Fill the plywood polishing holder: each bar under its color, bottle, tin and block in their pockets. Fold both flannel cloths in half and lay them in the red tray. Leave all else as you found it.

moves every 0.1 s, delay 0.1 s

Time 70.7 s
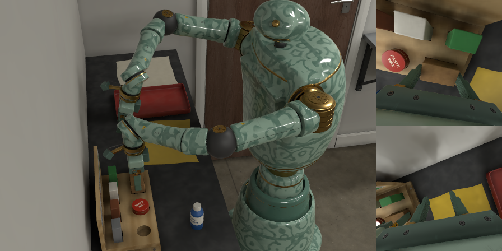C539 R440770581470595500497499600050e479704649 L457792537500600500482501598079e523725508

L501511501
L501506500
hold
L501501500500500500500
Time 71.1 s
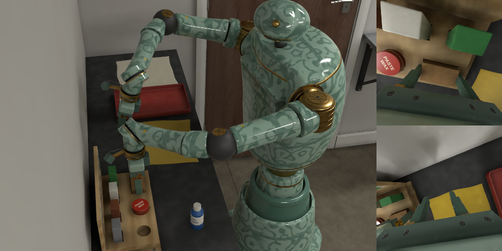C539 R440770581470595500497500600050e479704649 L457796537500600500482500598079e523728508

hold
L500501500500500500515
hold
L500499500
L501491501
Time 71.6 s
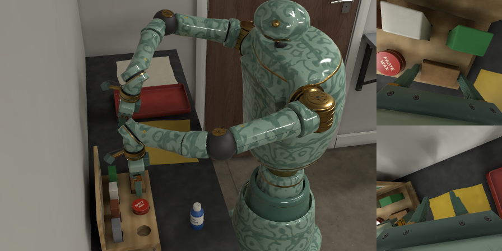C539 R440770581470595500497499600050e479704649 L457796537500600500482500598094e523728509

L502482500
L507470495
L513462490500500500470
L524465481
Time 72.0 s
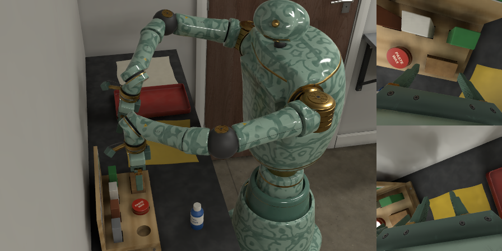C539 R440770582470595500497500600050e479704649 L459786536500600500482500598094e524723506

L533473474
L539482470e530482458
L541489468
L542493467
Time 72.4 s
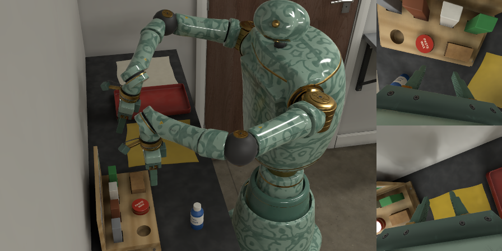C539 R440770581470595500497499600050e479704649 L473776525499600500482500598064e534714490

L543495467
L543496468
L542498468
L539501469
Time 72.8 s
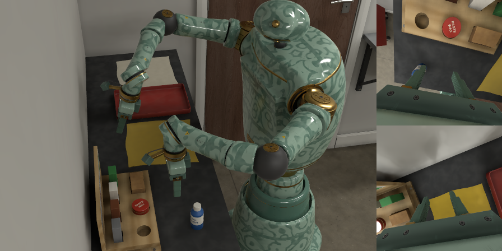C539 R440770581470595500497500600050e479704649 L491774511499600500482500598064e551712474

L536504472
L528505479
L519504486
L509502493
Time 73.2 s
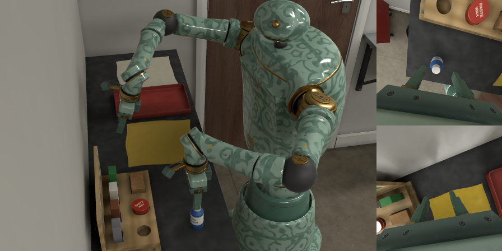C539 R440770581470595500497499600050e479705649 L505776500499600500482500598064e568714465

L503501498
L501500500
hold
hold
L500506501
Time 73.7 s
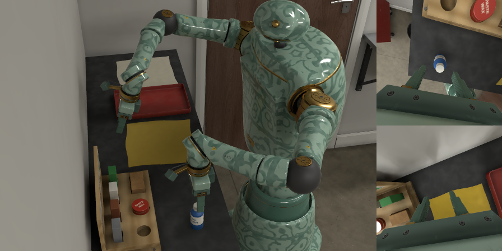C539 R440770581470595500497499600050e479704649 L506776499500600500482500598064e570715464

L500514501501500500500
L500522501
L500526500
L500527500
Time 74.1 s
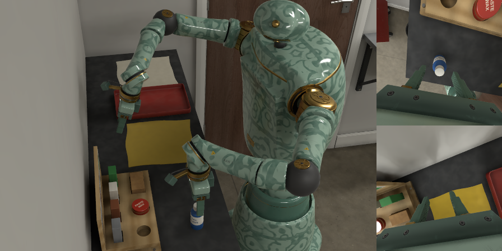C539 R440770581470595500497499600050e479704649 L506782499500600500482500598064e570717464

L501525500
L501521500
L501516500500500500471
hold
